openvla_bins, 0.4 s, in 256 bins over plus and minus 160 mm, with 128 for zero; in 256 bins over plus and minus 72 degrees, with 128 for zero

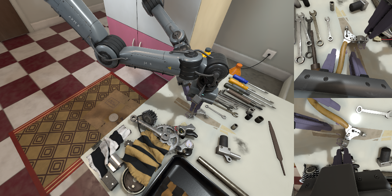R 201 42 591, -7 67 74, 90 35 -24, 7. L 224 -7 675, 31 94 16, -89 34 -30, 38. Base. Camera 551, 2 -63 -78

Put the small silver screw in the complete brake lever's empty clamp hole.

128 128 128 128 128 128 1 129 136 135 128 128 128 103 128 128 128
